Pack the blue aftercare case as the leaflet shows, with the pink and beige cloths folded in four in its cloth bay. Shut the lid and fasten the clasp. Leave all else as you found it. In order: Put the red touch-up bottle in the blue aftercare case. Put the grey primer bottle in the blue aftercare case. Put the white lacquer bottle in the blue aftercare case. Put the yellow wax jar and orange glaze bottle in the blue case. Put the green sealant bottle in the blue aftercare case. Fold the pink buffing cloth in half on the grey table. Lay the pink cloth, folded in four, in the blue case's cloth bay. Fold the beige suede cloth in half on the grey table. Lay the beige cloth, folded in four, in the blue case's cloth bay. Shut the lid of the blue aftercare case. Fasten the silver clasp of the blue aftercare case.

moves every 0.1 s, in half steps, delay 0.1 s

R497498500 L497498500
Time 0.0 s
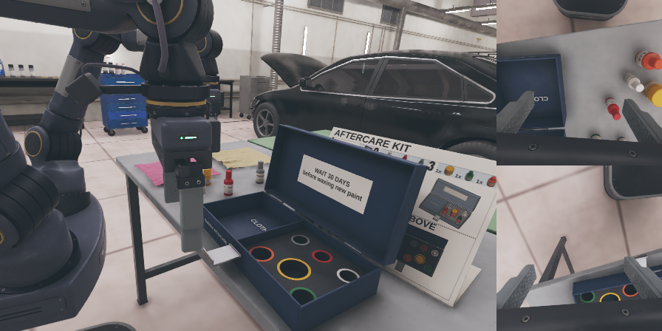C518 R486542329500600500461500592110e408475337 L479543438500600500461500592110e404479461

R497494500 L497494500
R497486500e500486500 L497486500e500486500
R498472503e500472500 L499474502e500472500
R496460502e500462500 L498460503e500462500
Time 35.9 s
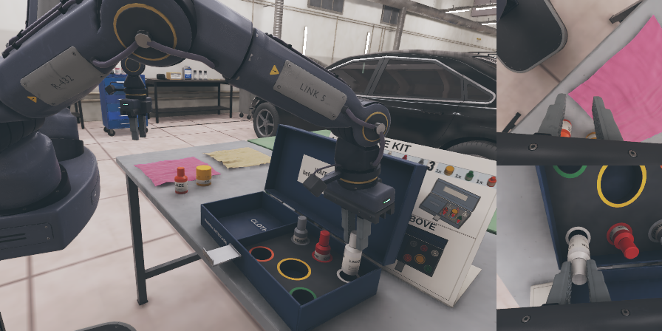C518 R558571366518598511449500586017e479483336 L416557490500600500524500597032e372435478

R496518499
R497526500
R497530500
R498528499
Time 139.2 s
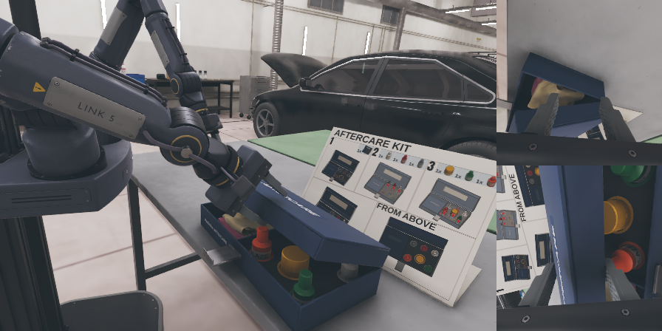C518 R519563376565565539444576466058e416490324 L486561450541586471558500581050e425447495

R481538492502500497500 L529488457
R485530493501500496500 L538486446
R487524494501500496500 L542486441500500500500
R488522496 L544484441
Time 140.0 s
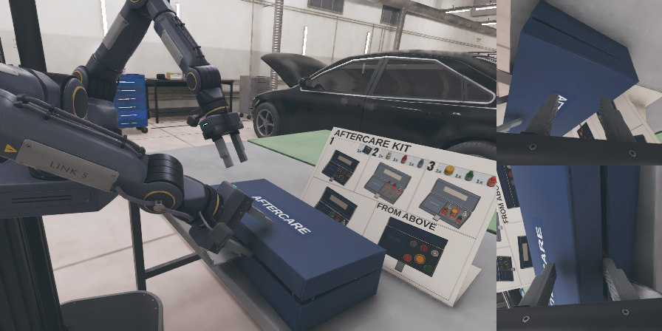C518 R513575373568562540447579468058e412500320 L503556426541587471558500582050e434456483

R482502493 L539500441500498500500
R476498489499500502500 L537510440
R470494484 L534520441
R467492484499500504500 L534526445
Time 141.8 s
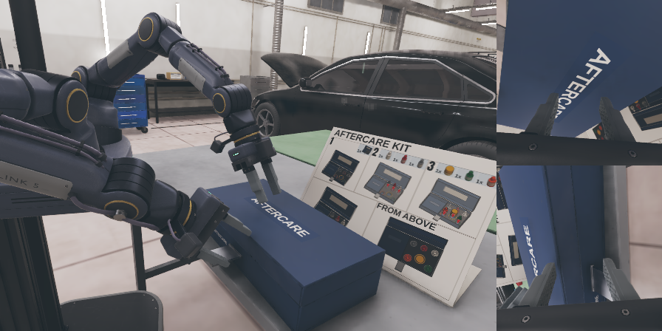C518 R501577366566564539445577467051e396505319 L521567400541587472557500582050e445480464

R460536483500500500460 L497522500
R460536483500500500463 L497516500
R462534490 L499512502
R464532500 L498508503
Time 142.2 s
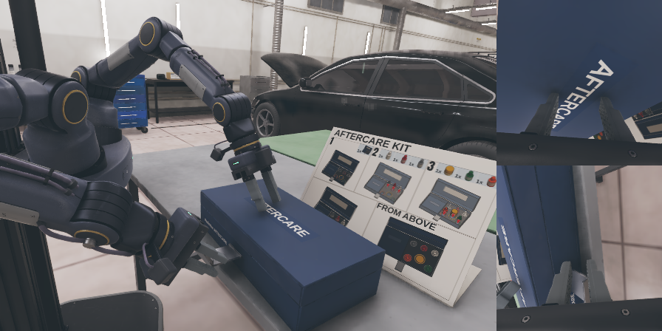C518 R493585362566564539445577467017e387514320 L521571399541587472557500582050e446482463

R472528516 L498506503
R481522531
R489518537
R495510535
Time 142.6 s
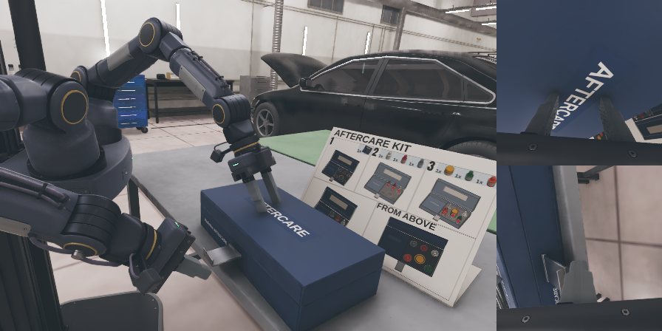C518 R489591367566564539445577467000e388512320 L521571399541586471557500582050e446482463

R502494530
R507478521
R509464515
R512456514
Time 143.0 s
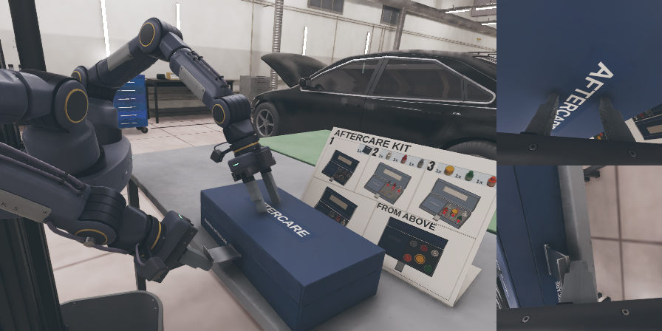C518 R490587372566564539445577467000e397501320 L521571399541586471557500582050e446482463

R516456515
R520458516
R525464517
R529470518
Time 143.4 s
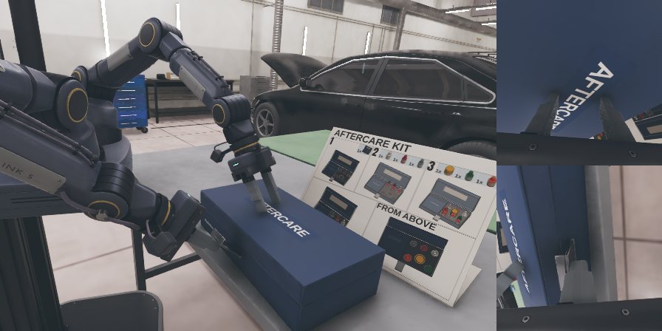C518 R494579375566564539445576467000e404491322 L521571399541586471557500582050e446482463

R525478517
R516488512
R508494506
hold
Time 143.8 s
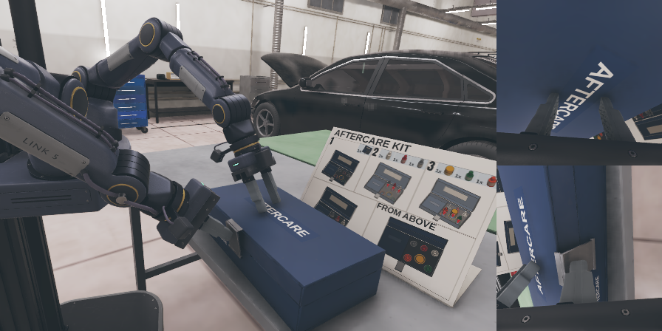C518 R499576377566564539445577467000e410486324 L521571399541587471557500582050e446482463

hold
hold
hold
R501498506 L496510502
R505498507 L496512502
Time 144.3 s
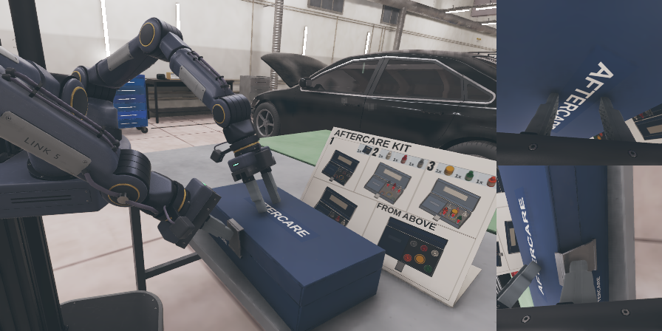C518 R499576377566564539445577467000e411486324 L521571399541586471557500582050e446482463

R507498508 L496516502
R509498507 L496518502
R514498511
R516498512
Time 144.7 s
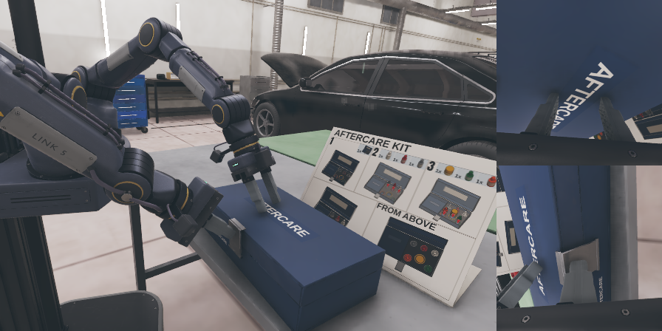C518 R500576378566565539445576467000e414483326 L521571399542586471557500582050e446482463

R518498512
R520498513501498498500 L496518499500502503500
hold
hold
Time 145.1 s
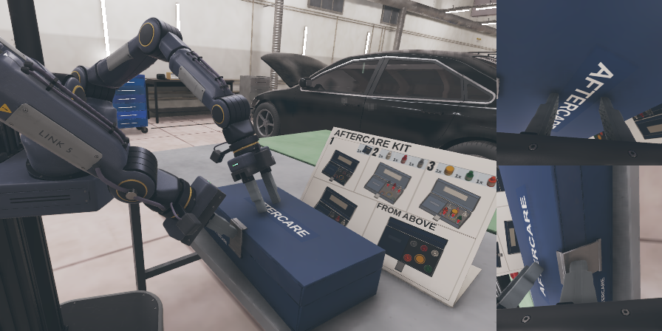C518 R501576379565565539444576466000e416483326 L521571399542586471557500582050e446482463

R511498509 L494514501
R508494506 L496510502
R499492502 L496498502
R491486495 L493484505
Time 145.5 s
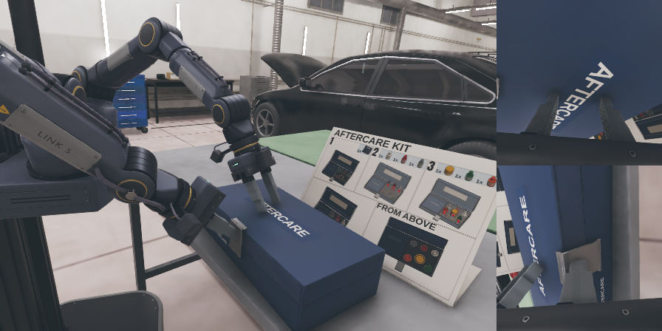C518 R500576378565565539444576466000e414484325 L521571399541587471558500582050e446482463

R482478488501500498500 L491464511
R472476480502500501540 L489446517500500500500
R473470473499500502540 L483436522
R478462467496500505540 L482432526
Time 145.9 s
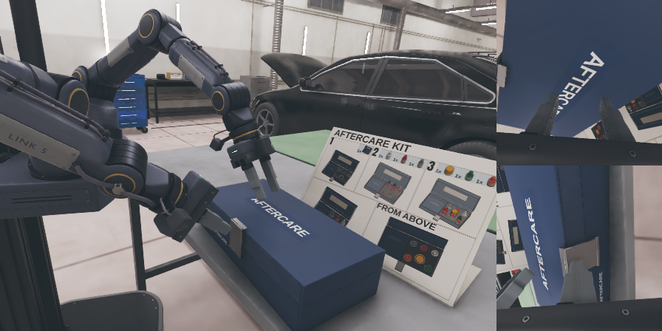C518 R496570374565566539444576466000e399490323 L519561403541587471558500582050e443474467

R483454464495500509540 L483434528
R488448460494500511538 L484440526
R491452463494500508500 L487456520
R495458468494500508500 L492472514
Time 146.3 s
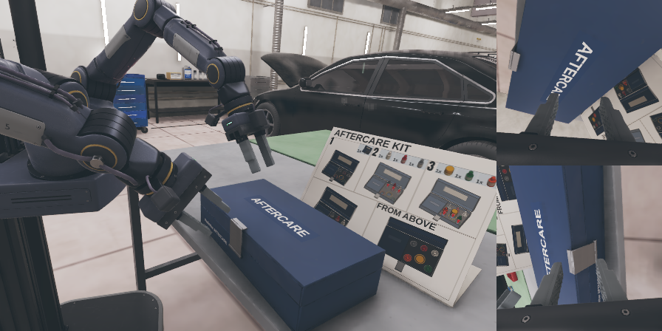C518 R493560366560571536439570463050e389488325 L516549408541587471558500582050e439465473

R495470478 L495486506
R496480486499500504500
R497490495
hold
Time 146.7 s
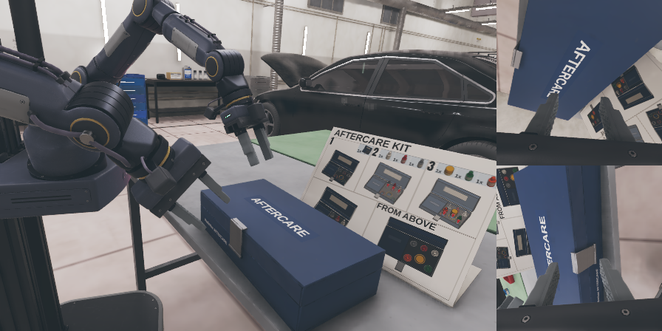C518 R493556362557574535436567462050e387486326 L515547408540587471558500582050e439464474

hold
hold
hold
hold
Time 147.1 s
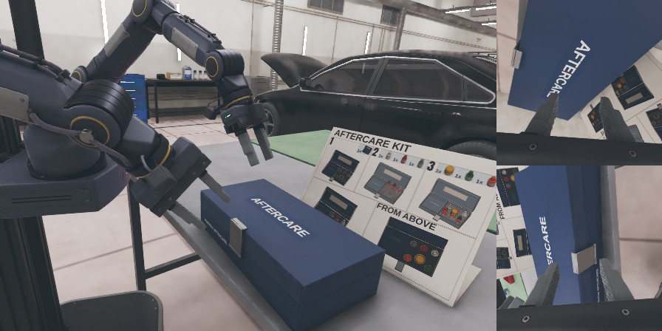C518 R493556362557574535436567462050e387486326 L515547408540587471558500582050e439464474

hold
hold
hold
hold
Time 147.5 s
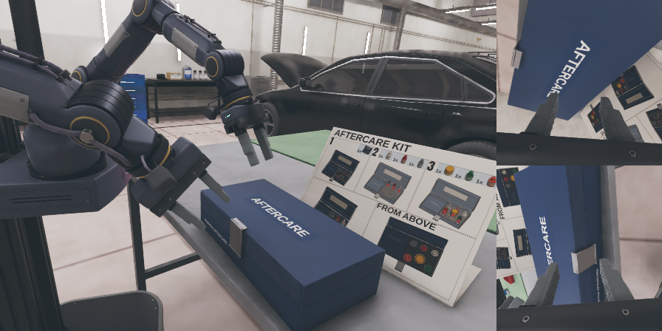C518 R493556362557574535436567462050e387486326 L515547408540587471558500582050e439464474

done
